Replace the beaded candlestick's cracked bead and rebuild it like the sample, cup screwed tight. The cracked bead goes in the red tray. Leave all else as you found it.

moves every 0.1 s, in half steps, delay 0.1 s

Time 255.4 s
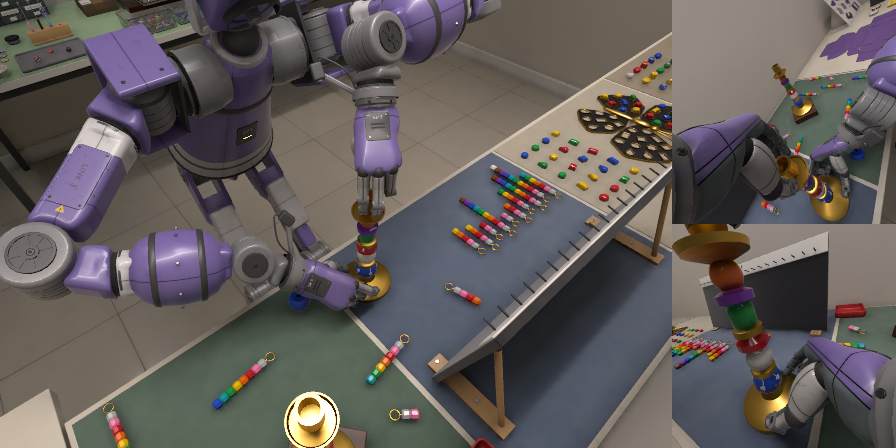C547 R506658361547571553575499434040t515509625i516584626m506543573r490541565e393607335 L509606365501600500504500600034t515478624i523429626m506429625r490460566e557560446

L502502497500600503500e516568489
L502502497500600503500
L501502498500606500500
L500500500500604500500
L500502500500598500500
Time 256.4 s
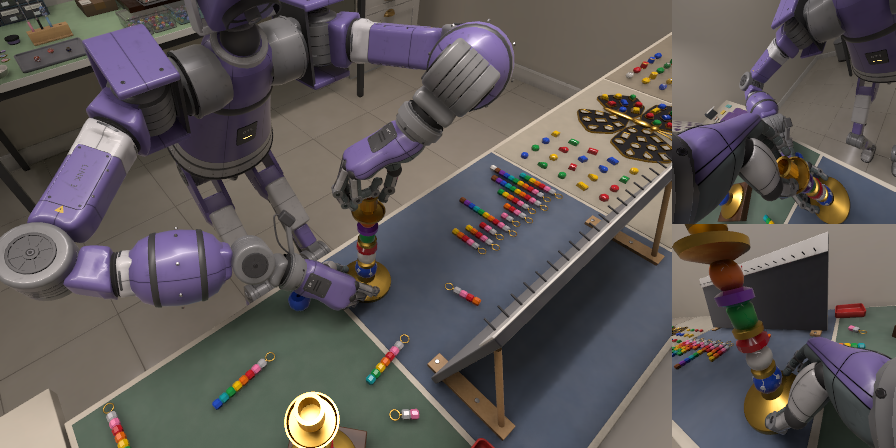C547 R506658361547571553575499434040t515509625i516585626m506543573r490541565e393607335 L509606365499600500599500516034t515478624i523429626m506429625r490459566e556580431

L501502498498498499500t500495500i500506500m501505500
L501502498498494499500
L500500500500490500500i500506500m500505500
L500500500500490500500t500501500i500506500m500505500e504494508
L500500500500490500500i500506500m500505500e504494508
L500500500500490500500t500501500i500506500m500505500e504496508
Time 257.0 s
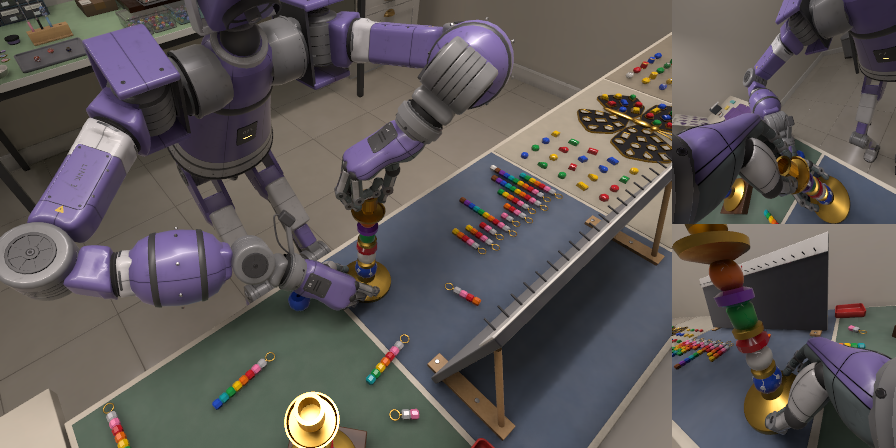C547 R506658361547571553575499434040t515509625i516585626m506543573r490541565e393607335 L509607364500600500598500522025t515476624i523436626m506435626r490459566e557580432

L503500500500474500500t500495499i500502499m500502499e511492523
L503500500500446500500t501490498i499503498m500503498r500500498
L504502501500420500500t501486497i499504498m499505497r500500497
L503500500500402500500t501489498i499506498
L501500498500394500500r500500497e509450552
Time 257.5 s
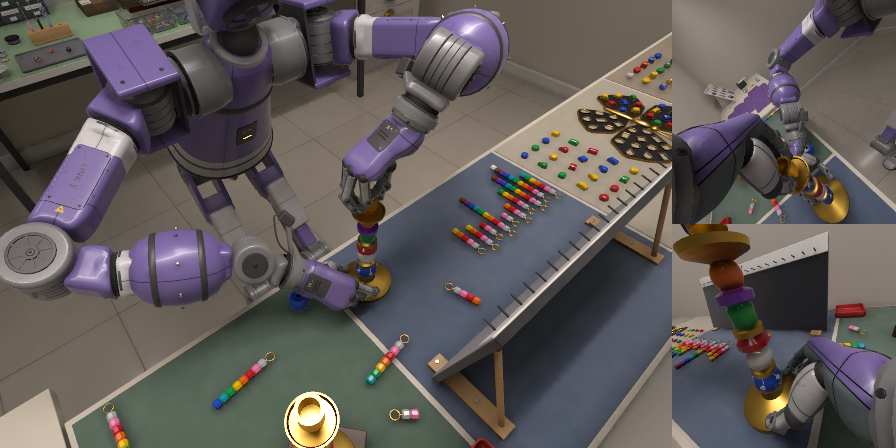C547 R506658361547571553575499434040t515509625i516585626m506543573r490541565e393607335 L509607364500600500578500563022t515473624i524437625m506435626r490459563e561576443

L500500500500392500500m500507497r500500497
L502500501499394502500
L502500501499394502500t502491498r500500497
L500500500500394500500e468440466
L500500500501394498500
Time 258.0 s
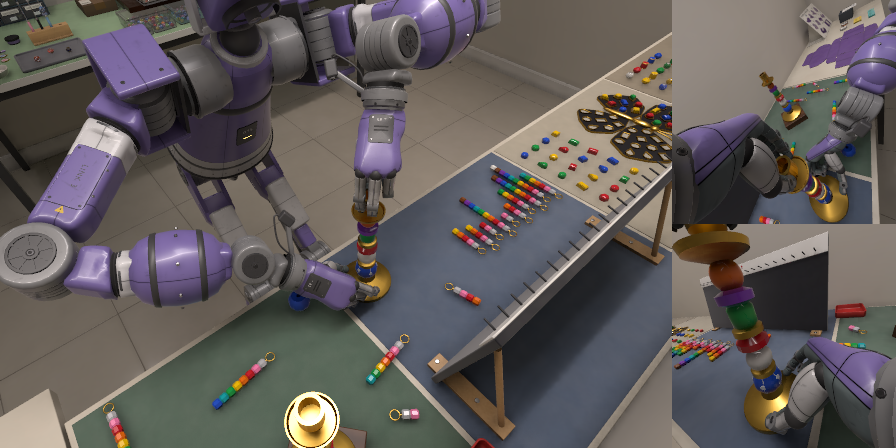C547 R506658361547571553576499434040t515509625i516585626m506543573r490541565e394607335 L509607364499600501492499600021t514473624i524437625m506435625r490459559e557561444

L499500502500392497500r500499498
L499500502498390499500e435450427
L499500502500388500500
L499500502501390498500r500499499
L499500502501390498500e428482429
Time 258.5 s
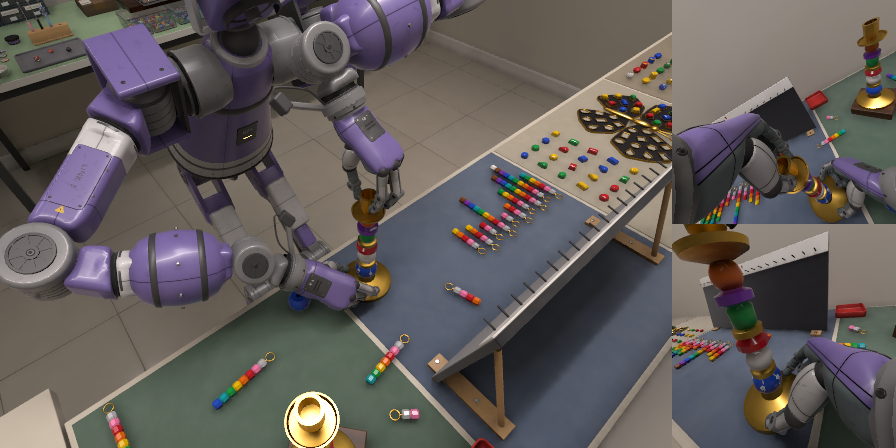C547 R506658361547571553576499434040t515509625i516584626m506543573r490541565e394607335 L510607364499600500412499548021t515473624i524437626m506435625r490458557e541550426

L499500502501388498500e429486438
L499500502501394498500e431482452
L499500502503404500500e438484462
L497500500501426498500e449484475
L497500500501460498500
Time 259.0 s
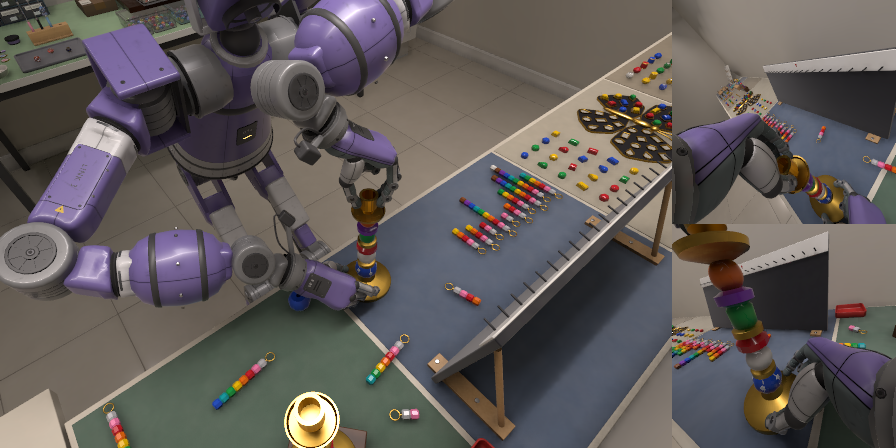C547 R506658361547571553576499434040t515509625i516584626m506543573r490541565e394607335 L510607364500600500409499458021t515473624i524437625m506436625r490458556e525546414

hold
hold
L498500499500506500500t501492498m500505498r500499499
L500500500500516500500t500497499i499503499m500502499r500499500
L500500500500544500500t500501500i500499500m500499500r500501500
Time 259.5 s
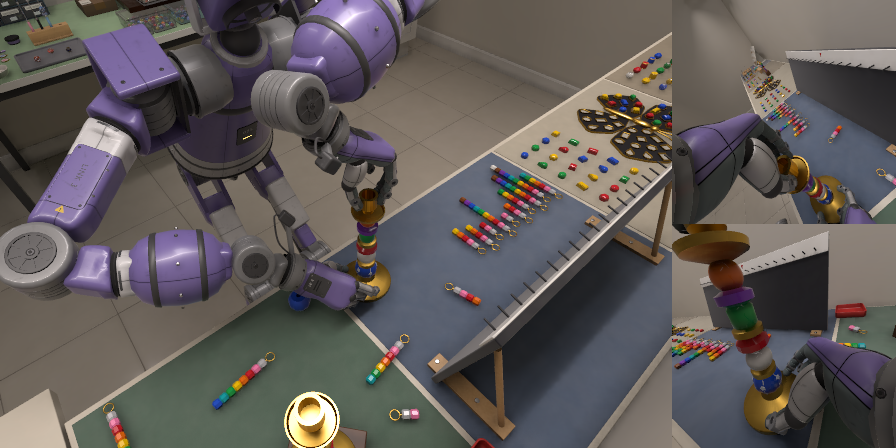C547 R506658361547571553576499435040t515508625i516584626m506543573r490541565e394607335 L510606364500600500414500450022t515473624i524437625m506436625r490457556e524546414

L500500500502574501500r500501501e528484533
L498500499502596501500t500501500i500498500m500498500
L500500500500604500500t500502500i500498500m500498500
L500500500499608502500t499504500i500496500m500496500
L500500500499608502500t500503500i500495500m500496500r500500501e583536563
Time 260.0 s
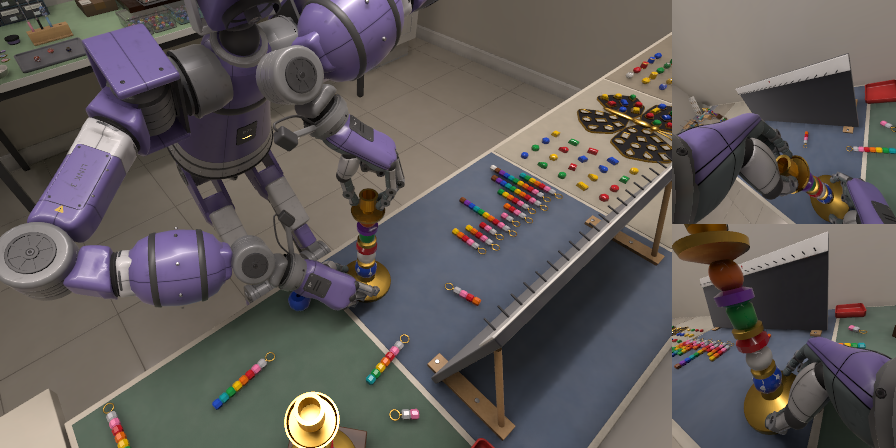C547 R506658361547571553576499434040t515509625i516584626m506543573r490541565e393607335 L510607364500600500403500525027t516475624i524434626m506433625r490458557e537544426

L500500500500610500500t500501500i500495500r500501504e591566562
L502500501500608500500r500502506
L502502501500606500500r500502506
L503500500500608500500r500501505
L501500498502608501500
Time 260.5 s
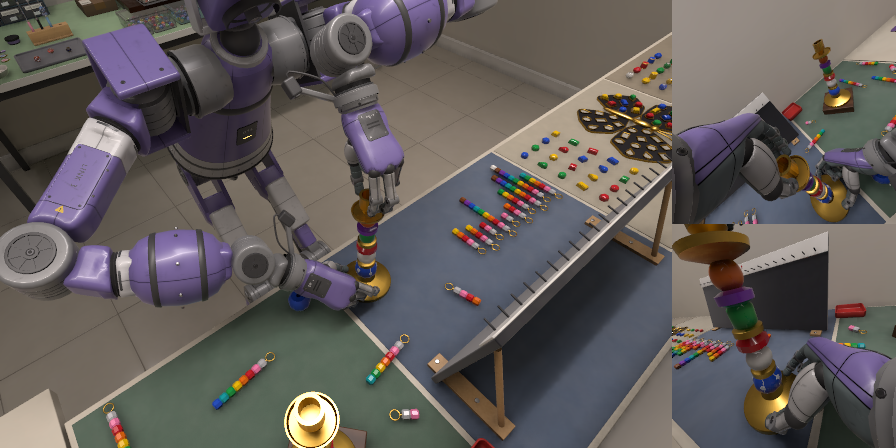C547 R506658361547571553575499434040t515509625i516585626m506543573r490541565e393607335 L509606365501600500469500595033t515477624i524429626m506429625r490460563e557561443

L501500498500604503500r500500502e530554534
L501502498500604503500
L501502498502604501500
L502502497500606500500
L501502498499608502500e489544447
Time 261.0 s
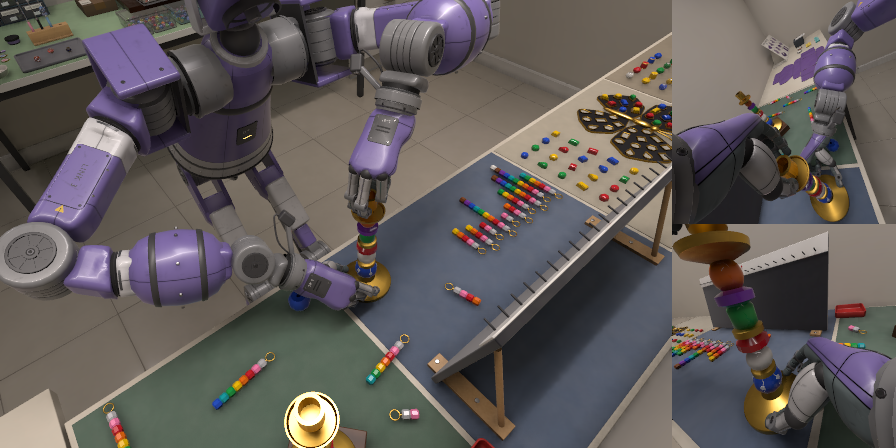C547 R506658361547571553575499434040t515509625i516585626m506543573r490541565e393607335 L510606365501600501552499585033t515477624i524428626m506429625r490460566e561572446

L500502500500602500500
L500500500500594500500
L498500499500564500500e475504449
hold
hold
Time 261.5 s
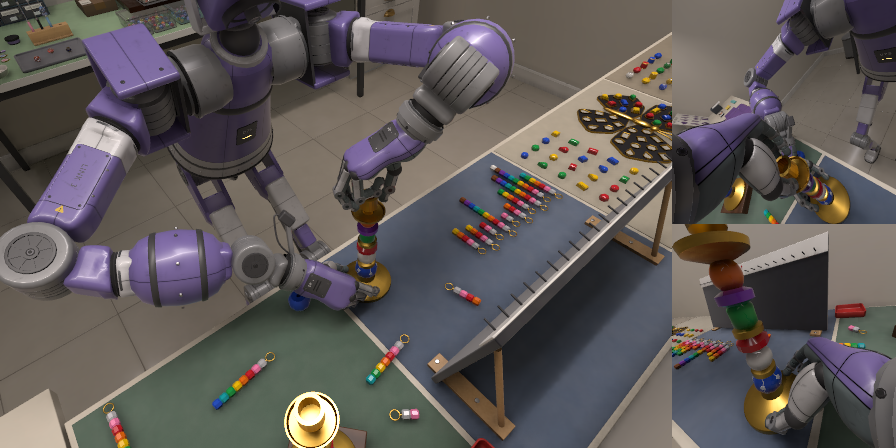C547 R506658361547571553575499434040t515509625i516585626m506543573r490541565e394607335 L509606364499600500598501518033t515477624i524428626m506429625r490460566e556579431

hold
L501500498500496500500t500499500i500503500m500501500
L501500498500492500500t500496500i500506500m500505500
L503500500500490500500i500506500
L500500500500490500500t499496500i500506500m500505500
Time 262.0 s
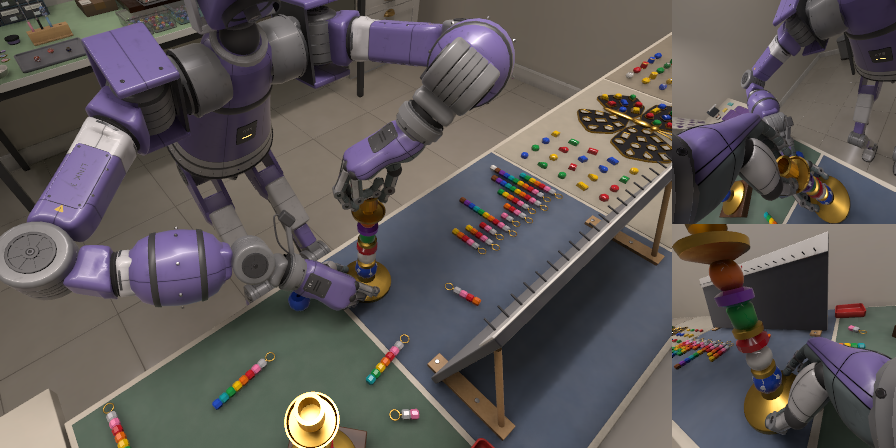C547 R506658361547571553575499434040t515509625i516585626m506543573r490541565e394607335 L509606364500600500598500520028t516475624i524432626m506432625r490460566e556579432

L500502500500490500500t499496500i500506500m500505500
L500502500500486500500t500501500i499507500m500505500
L501500498500462500500t501498499i499502499m500501499
L503502500501432498500t501493498i499503498m500502498r500500499
L503500500500408500500t502487497i499504498m500504498r500500497e523468567
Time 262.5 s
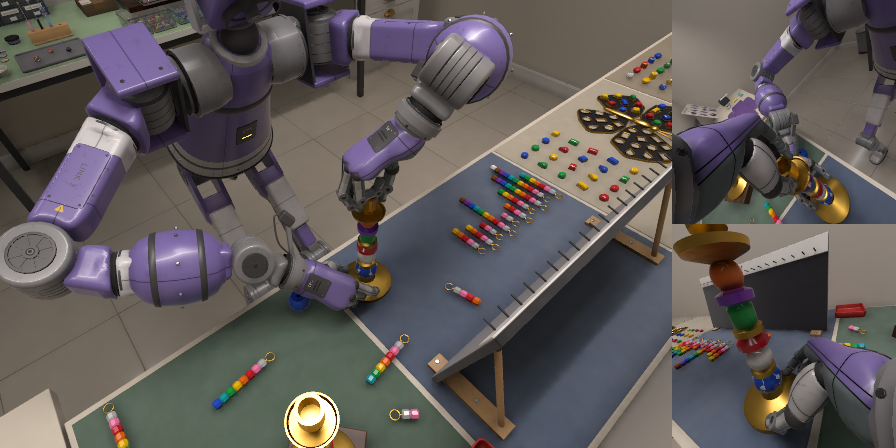C547 R506658361547571553575499434040t515509625i516585626m506543573r490541565e394607335 L509606364500600500591500541024t515475624i524437626m506435625r490460566e559578438

L502500501500396500500i499506498m500505498
L500500500500394500500r500500497
L500500500499394502500t501491498i499507498m500506498r500500497
L500498500497394500500
L500498500498394499500r500500497e473438480
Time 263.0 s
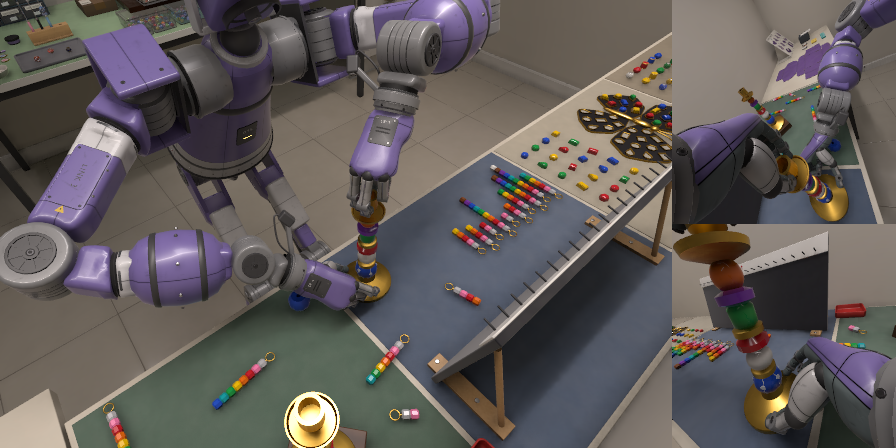C547 R506658361547571553575499434040t515509625i516585626m506543573r490541565e393607335 L510607364500600501520499598021t514472624i524437625m506435625r490460561e559565447

L500500500500394500500
L500500500500390500500t502491498r500499497e448440439
L500500500501390498500
L500500500501392498500e431454425
L500500500501392498500r500499499
